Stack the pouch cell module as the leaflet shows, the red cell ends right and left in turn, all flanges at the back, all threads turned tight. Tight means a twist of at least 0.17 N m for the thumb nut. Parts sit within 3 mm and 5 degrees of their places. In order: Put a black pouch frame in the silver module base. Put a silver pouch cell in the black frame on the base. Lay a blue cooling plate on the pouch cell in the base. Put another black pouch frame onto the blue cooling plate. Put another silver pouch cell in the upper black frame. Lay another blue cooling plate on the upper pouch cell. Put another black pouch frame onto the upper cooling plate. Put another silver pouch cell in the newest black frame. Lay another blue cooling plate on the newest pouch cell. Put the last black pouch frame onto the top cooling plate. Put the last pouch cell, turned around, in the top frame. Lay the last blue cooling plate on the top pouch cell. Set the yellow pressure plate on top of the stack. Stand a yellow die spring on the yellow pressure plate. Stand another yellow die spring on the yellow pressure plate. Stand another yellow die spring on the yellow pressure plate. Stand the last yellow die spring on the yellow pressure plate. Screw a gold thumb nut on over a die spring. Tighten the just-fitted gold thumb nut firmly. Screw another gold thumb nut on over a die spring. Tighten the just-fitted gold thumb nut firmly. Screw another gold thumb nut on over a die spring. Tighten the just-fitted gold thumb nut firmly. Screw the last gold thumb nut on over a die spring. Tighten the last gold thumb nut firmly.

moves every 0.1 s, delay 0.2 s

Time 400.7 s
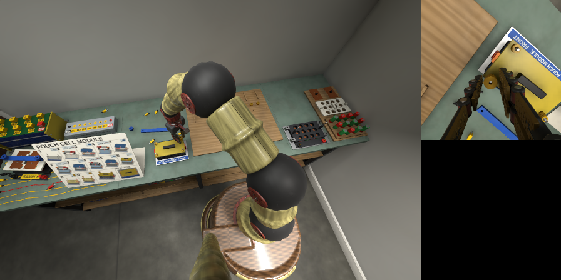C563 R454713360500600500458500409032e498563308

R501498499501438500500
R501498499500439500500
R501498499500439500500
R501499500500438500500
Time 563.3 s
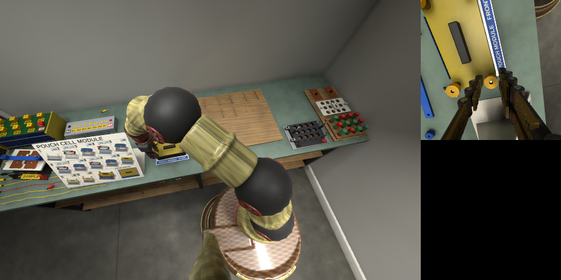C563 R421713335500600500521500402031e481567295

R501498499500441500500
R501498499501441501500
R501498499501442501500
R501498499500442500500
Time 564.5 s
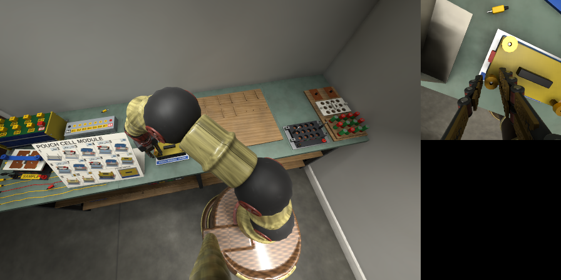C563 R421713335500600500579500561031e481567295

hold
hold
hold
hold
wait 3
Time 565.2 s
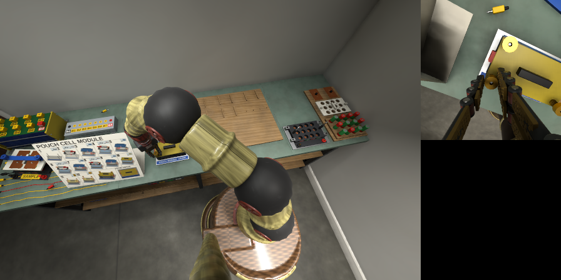C563 R421713335500600500579500561022e481567295

hold
hold
R501498499501504501500
R501498499501522501500
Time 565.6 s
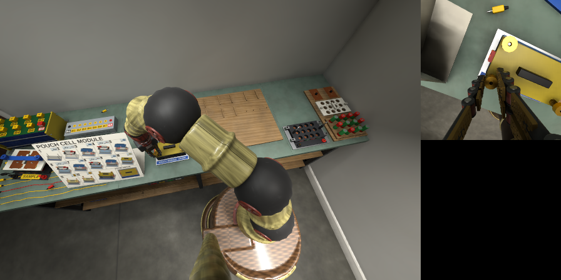C563 R421713335500600500579500561021e481567295

R501498499500543500500
R501498500500553500500
R501498499500555500500
R501498499500555500500
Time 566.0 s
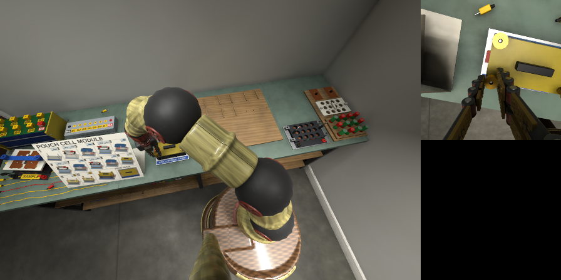C563 R421713335500600500597500525021e481567295

R501498499500555500500
R501498499500556500500
R501498499500556500500
R501498499500555500500
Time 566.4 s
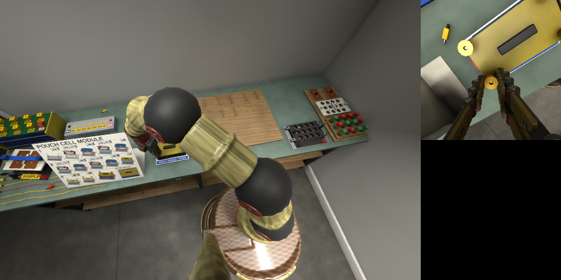C563 R421713335500600500585500448021e481567295

R501498499500555500500
R501498499500555500500
R501498499500555501500
R501498499500556501500
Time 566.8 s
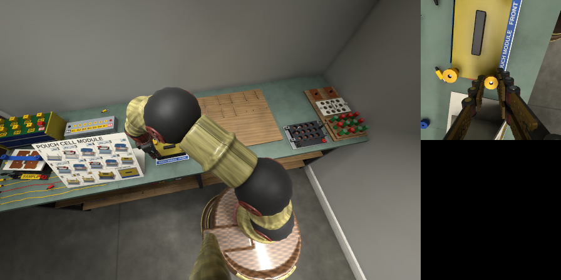C563 R421713335500600500522500402021e481567295

R501498499500556500500
R501498499500555500500
R501498499500554500500
R500498499500548500500
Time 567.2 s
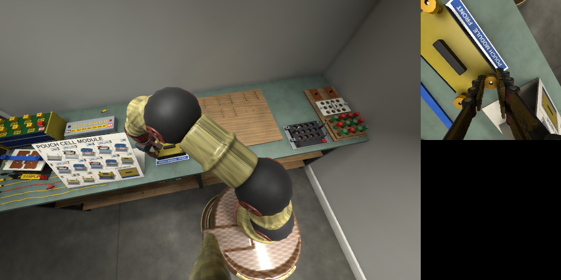C563 R422713335500600500445500416021e481567295

R500498499500542500500
R500498499500539501500
R500498499500538501500
R500498499500538500500
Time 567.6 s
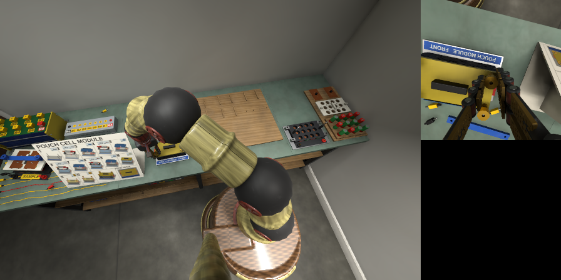C563 R421713335500600500405500469021e481567295

R500498499500538500500
R500498499500538501500
R500498499500538500500
R500498499500538500500
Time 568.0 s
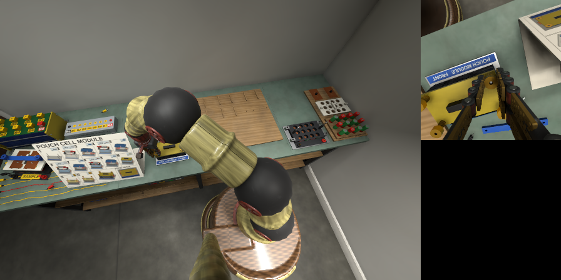C563 R421713335500600500403500523021e481567295

R500498499500538500500
R500498499500538500500
R500498499500538500500
R500498499500538500500
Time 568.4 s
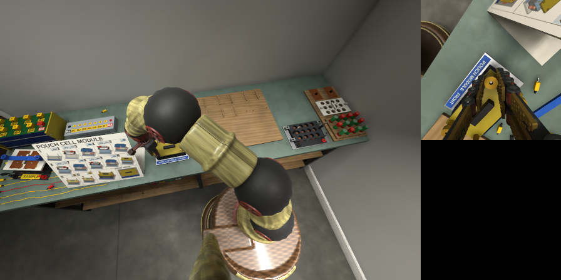C563 R421713335500600500429500571021e481567295

R500498499500535500500
R500498499500522500500
hold
hold
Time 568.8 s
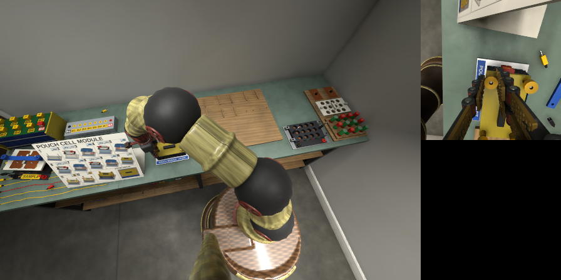C563 R421713335500600500473500596021e481567295

R500498499500500500500
hold
hold
R501498499500500500500
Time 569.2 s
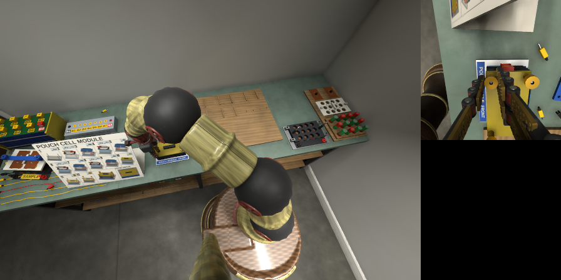C563 R421713335500600500477500597021e481567295

hold
hold
hold
R501498499500500500510
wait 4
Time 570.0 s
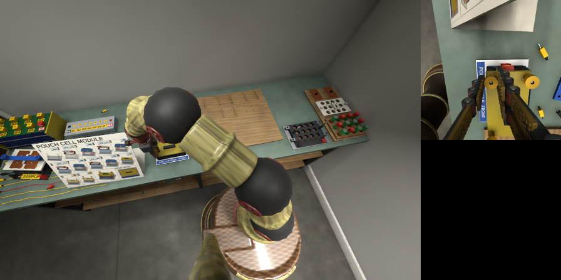C563 R422713335500600500477500597024e481567295

hold
R501498499500498500500
R501498499500480501500
R501498499500457501500
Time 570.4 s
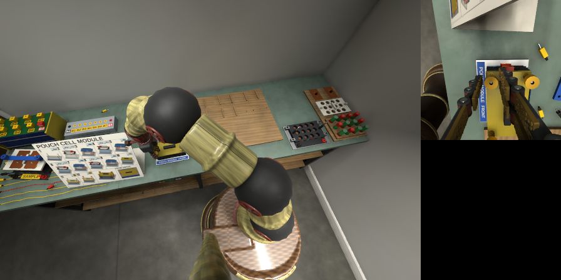C563 R422713335500600500476500597031e481567295

R501498500501444500500
R501498500501440500500
R501499499500440500500
R501499499500440500500
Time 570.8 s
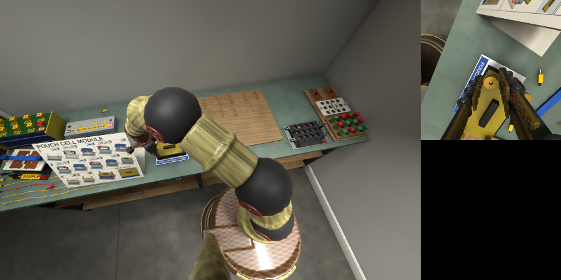C563 R421713335500600500418500557031e481567295

R501498499500440500500
R501497499500440500500
R501498499500440500500
R501498499500440500500
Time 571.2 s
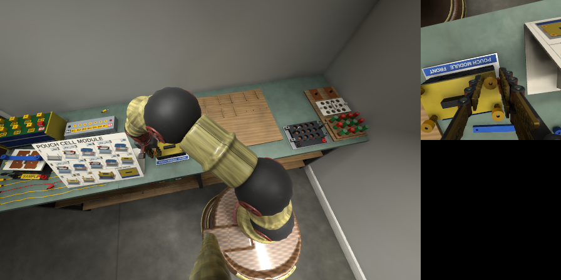C563 R422713335500600500403500475031e481567295

R501498499500440500500
R501498500500440500500
R501498500501440500500
R501498499501441500500
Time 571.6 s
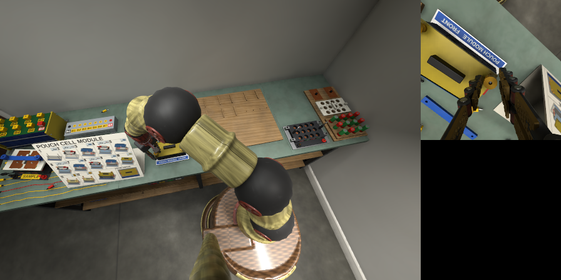C563 R421713335500600500457500410031e481567295

R501498498500441500500
R501499499500440500500
R501499500500440500500
R501498499500440500500
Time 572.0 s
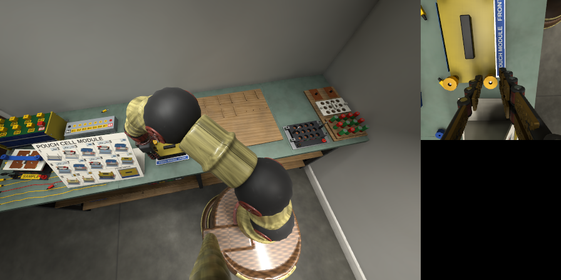C563 R421713335500600500541500409031e481567295

R501498499500440500500
R501498499500440500500
R501498499500440500500
R501498499500440501500
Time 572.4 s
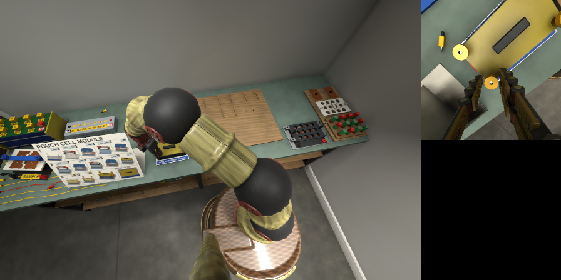C563 R421713335500600500596500472031e481567295

R502498499500440501500
R502498499500442500500
R501498499500460500500
R500498499500483500500
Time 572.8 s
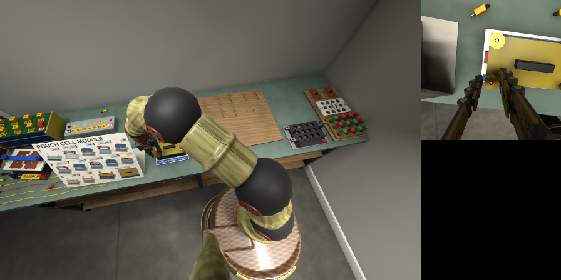C563 R422713335500600500584500554031e481567295

hold
hold
R502498499500500500469
hold
hold
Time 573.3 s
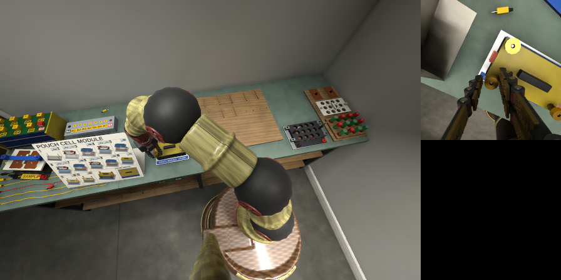C563 R421713335500600500575500567031e481567295

hold
hold
hold
hold
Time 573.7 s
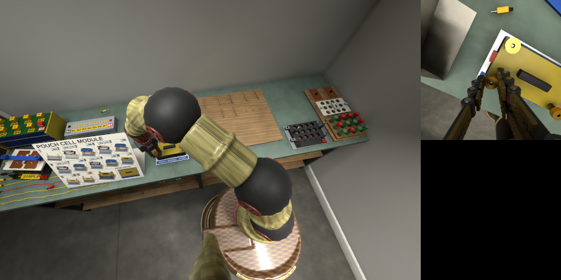C563 R422713335500600500575500567022e481567295

hold
R501498499501501500500
R501498499501512500500
R501498499500527500500
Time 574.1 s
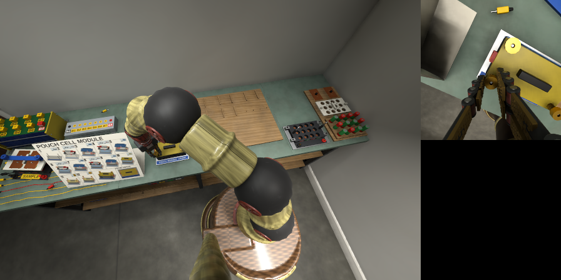C563 R422713335500600500575500566021e481567295

R501498500500536500500
R501498499500537500500
R501498499500537500500
R501498499500538500500
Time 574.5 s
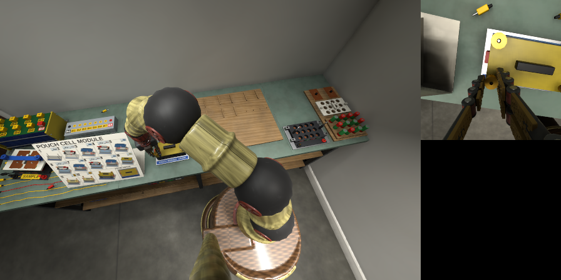C563 R421713335500600500596500527021e481567295

R501498499500538500500
R501498499500538500500
R501498499500530500500
R501498499500521500500
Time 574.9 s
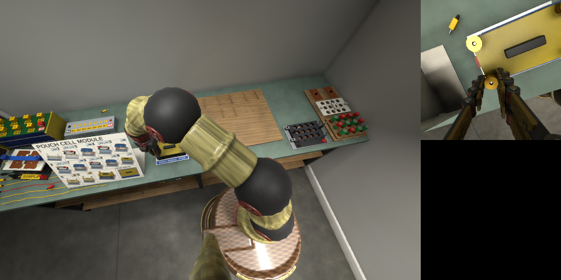C563 R421713335500600500597500474021e481567295

R501498499500515500500
R501498498500513501500
R501498498500513501500
R501498498500513500500
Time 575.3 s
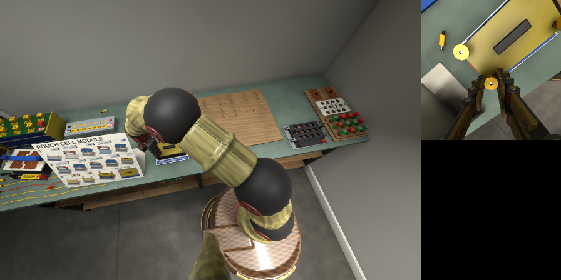C563 R422713335500600500587500451021e481567295

R500498498500513500500
R500498498500513500500
R500498498500513500500
R500498498500513500500
